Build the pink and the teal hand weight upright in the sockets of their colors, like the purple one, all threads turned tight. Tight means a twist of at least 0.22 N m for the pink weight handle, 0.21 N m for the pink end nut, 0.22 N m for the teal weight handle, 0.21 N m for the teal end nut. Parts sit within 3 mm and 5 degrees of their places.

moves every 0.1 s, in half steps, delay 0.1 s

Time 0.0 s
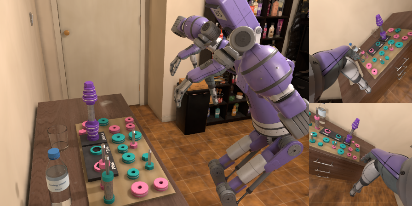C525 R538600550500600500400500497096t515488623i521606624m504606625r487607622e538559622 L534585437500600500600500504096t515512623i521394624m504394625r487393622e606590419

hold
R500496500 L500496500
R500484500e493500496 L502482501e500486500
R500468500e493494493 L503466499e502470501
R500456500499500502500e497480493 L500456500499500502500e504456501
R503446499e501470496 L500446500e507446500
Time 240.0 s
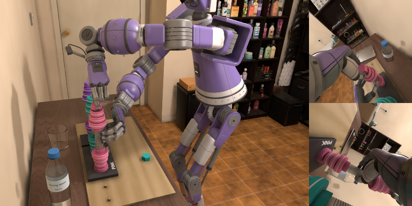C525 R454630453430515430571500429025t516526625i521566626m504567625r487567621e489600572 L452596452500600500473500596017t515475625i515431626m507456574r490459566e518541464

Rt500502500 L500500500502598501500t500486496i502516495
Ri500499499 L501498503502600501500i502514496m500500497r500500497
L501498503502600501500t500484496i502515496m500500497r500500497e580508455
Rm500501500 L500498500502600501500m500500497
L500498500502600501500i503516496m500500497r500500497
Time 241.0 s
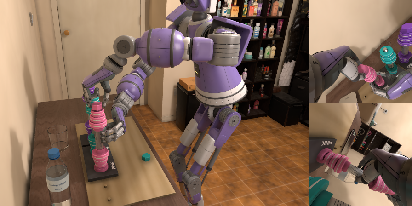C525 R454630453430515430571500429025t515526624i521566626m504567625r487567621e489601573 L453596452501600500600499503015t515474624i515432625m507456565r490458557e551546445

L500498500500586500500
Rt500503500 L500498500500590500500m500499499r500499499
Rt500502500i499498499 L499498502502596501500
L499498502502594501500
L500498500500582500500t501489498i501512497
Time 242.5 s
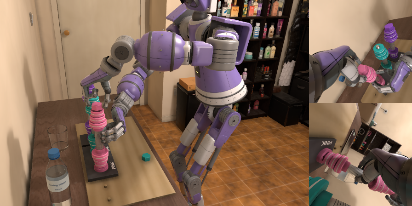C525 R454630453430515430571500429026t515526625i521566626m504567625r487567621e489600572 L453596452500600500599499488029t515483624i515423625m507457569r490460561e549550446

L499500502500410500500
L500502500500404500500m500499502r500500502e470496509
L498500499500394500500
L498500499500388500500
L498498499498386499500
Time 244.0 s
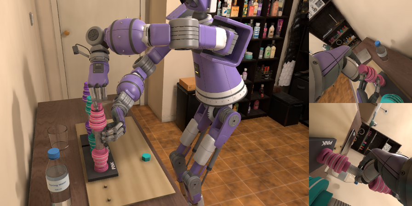C525 R454630453430515430571500429026t515526625i521566626m504567625r487567621e489601572 L452596452501600500497500600017t516475624i515432625m507456573r490460564e522539461

L502498501502604501500t500485496i502516496m500500497r500500497
L500498500502604501500m500500497r500500497
L500500500502602501500m500500497r500500497
L500500500502602501500e565514474
L500498500502596501500m500500497r500499497
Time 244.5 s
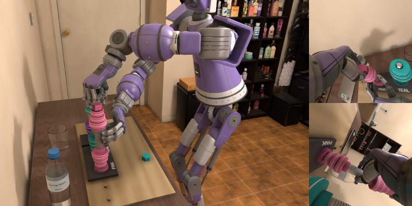C525 R454630453430515430571500429026t515526625i521566626m504567625r487567621e489601572 L452596452501600500580499560016t515474624i515432625m507456568r490460560e544543448

L500498500502592501500
L500498500502588501500m500500497r500499498
L498498499502586501500
L498498499500586500500m500499498r500499499
L500498500500590500500
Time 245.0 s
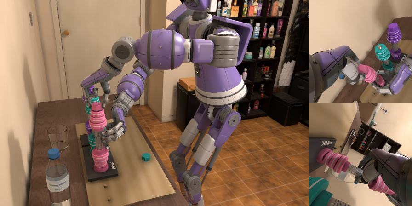C525 R454630453430515430571500429026t515526625i521566626m504567625r487567621e489600572 L452596452501600500599500488016t515475624i515432625m507456564r490459557e550547446

L500498500500596500500
L500498500499596502500
L500498500499590502500
L499498502500572500500
L499498502500536500500
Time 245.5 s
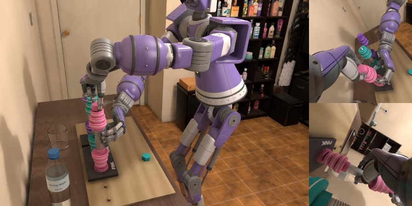C525 R454630453430515430571500429026t515526625i521566626m504567625r487567621e489600572 L452597452500600500550500413016t515475624i515432625m507455563r490458556e532552452

hold
hold
L500498500498500499500
L500498500498496499500t500492498i502508498
L500498500500488500500t500499500i500500501
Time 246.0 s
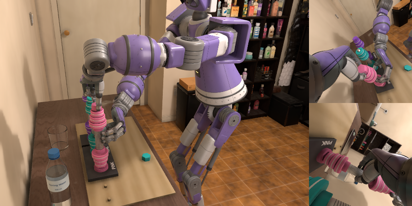C525 R454630453430515430571500429026t515526625i521566626m504567625r487567621e489600572 L452597452500600500543500410017t515475624i515433625m507455563r490458556e526553456

L501498498500470500500t500501500i500499500
L502498501500446500500t500501500i499499500
L502500501500426500500t500502500i500498499e584492457
L503500499500412500500t500503500i500497500
L500502500500406500500t500507500i500492500m500501504r500501504
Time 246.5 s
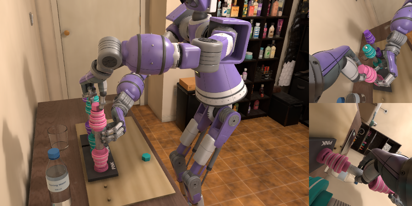C525 R454630453430515430571500429026t515526625i521566626m504567625r487567621e489600572 L452596452500600499573499432020t515477624i514431626m507455563r490458556e539552449

L500500500502408501500i500492500m500501507r500501505
L501500503502414501500t500503500m500502507r500501505e532478492
L499500502502414501500t500501500i500499500m499500506r500501505
L500500500500412500500r500501505
L500500500500408500500m500499503
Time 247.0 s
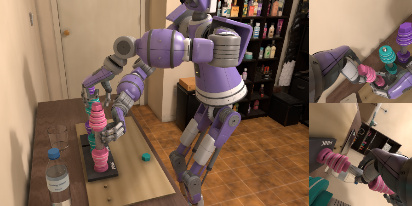C525 R454630453430515430571500429026t515526625i521566626m504567625r487567621e489601572 L452596452500600500600500508029t515484624i515422626m506457571r490459562e551547445

L498500499500400500500
L498500499500390500500m500500501
L498500499498388499500
L498500499498388499500
L500500500498386499500e405488557
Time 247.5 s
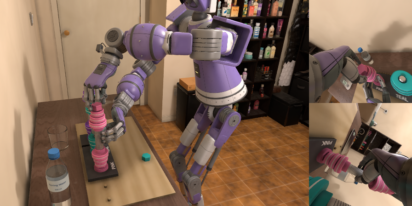C525 R454630453430515430571500429026t515526625i521566626m504567625r487567621e489601572 L452596452499600500542500591030t515484624i515423626m506456574r490460566e538544450

L500502500499388497500t500497500i500504500
L500500500499388497500t500491500i500510500e410500570
L501504503499402497500t500488500i500513500e425492570
L501498503500456500500t500489500i501513500e466478537
L501496503500516500500i500501499
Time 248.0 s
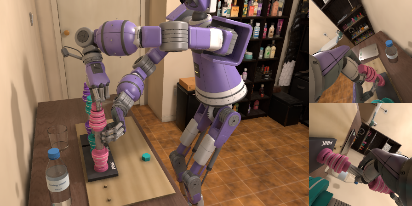C525 R454630453430515430571500429026t515526625i521566626m504567625r487567621e489601572 L452596452500600500451500587017t515476624i515431626m506456574r490460566e515542466

L503500499501564498500t501497499i501508498
L501500498501592498500t501491497i502515496m500500497r500500497
L500500500502604501500t501487496i503520495
L501500503502604501500t500485496i503517495m500500497r500500497
L501500503502604501500t500483496i503518495m500500497r500500497
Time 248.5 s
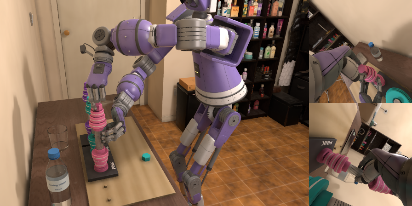C525 R454630453430515430571500429026t515526625i521566626m504567625r487567621e489600572 L452596452500600500519500598016t516475624i515433626m506456571r490460563e527539457

L499500502502604501500m500500497r500500497e581512458
L500500500502606501500t500484496m500500497r500500497
L502500501502606501500
L500500500502596501500m500500497r500499497
L500500500502590501500e526514491
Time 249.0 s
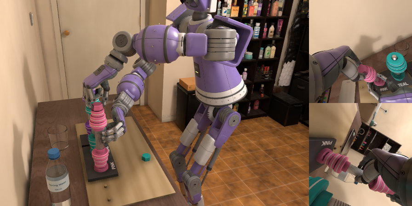C525 R454630453430515430571500429026t515526625i521566626m504567625r487567621e489600572 L452597452501600500588500548016t515475624i515433626m506456568r490460559e548543447

L500500500502586501500m500500497
L499500497500584500500t502484496m500499497r500499499
L498498499500584500500e471534504
L500498500500592500500
L500500500500596500500r499499499
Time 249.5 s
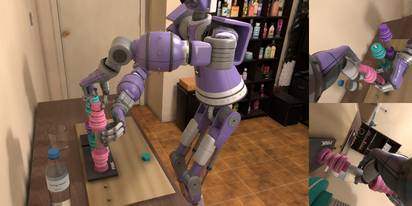C525 R454630453430515430571500429026t515526625i521566626m504567625r487567621e489600572 L452597452500600500592500461016t515475624i515433626m506455563r490458557e548549446

L500500500500596500500
L500500500500590500500t501486497i502515496
L500498500500558500500t500494499i501506499r501500500
L502498501500512500500t500501500i500499500r501501501
L503498499498474499500t500501500i500499500
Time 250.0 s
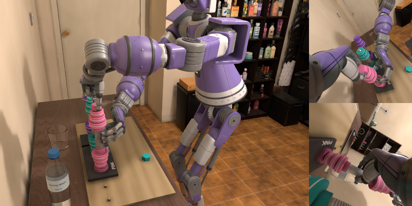C525 R454630453430515430571500429026t515526625i521566626m504567625r487567621e489601572 L452597452500600501546501411017t516476625i515433626m506455563r490457556e527553455

L501500498498448499500t500501500i500498500
L501500498498426499500t500502500i500498500e582490461
L501502498500410500500t500504500i500495500m500500501
L500500500499404502500t500508500i500491500m500501505r500501504
L500500500499408502500t500506500i500493499m500502507r500501505
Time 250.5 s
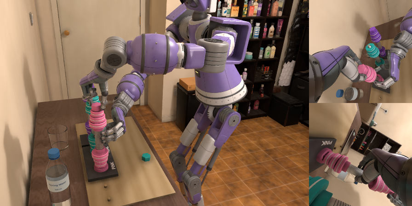C525 R454630453430515430571500429026t515526625i521566626m504567625r487567621e489600572 L452597452501600500584499446022t515479625i515429626m506455563r490458557e543552447

L501498503502412501500t500503500m500501507r500501506e534476492
L499500502502412501500i500500499m500500506r500501505
L499500502500410500500r500500504
L500500500500406500500m500500503e476496508
L498500499500394500500
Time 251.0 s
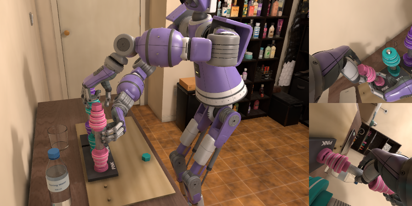C525 R454630453430515430571500429026t515526625i521566626m504567625r487567621e489601572 L453597452501600500594499534030t515484625i515423625m506457573r490460565e550547446

L498500499500388500500
L498500499498388499500
L498500499498386499500e411482547
L500502500498386499500
L500500500498386499500t500494500i500505501e407494563
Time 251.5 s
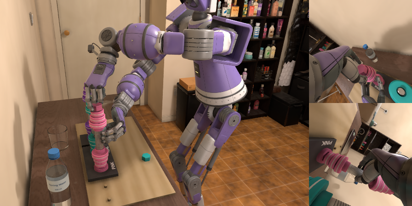C525 R454630453430515430571500429026t515526625i521566626m504567625r487567621e489600572 L452596452499600500519500598030t515484625i515423625m506457574r490459566e533545453

L502502501499388497500t500488500i500510501e411492573
L501500503499422497500t500488500i500512500e438480560
L501498503500480500500t500488500i500512500
L501500498500538500500t500498499i500505499
L501500498501576498500t501493498i502511497m500500498r500500499e556486456
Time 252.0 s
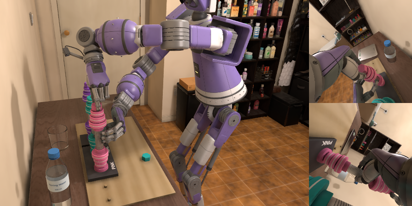C525 R454630453430515430571500429026t515526625i521566626m504567625r487567621e489600572 L452596452500600500458500591016t515475625i515431627m506457574r490459566e516541466

L500502500501596498500t501486495i503516494m500500497r500500497
L501500503502602501500t500484495i502517495m500500497
L502500501502602501500t500483495i502517495m500500497r500500497
L500500500502602501500m500500497r500500497
L500498500502602501500m500500497e578514463
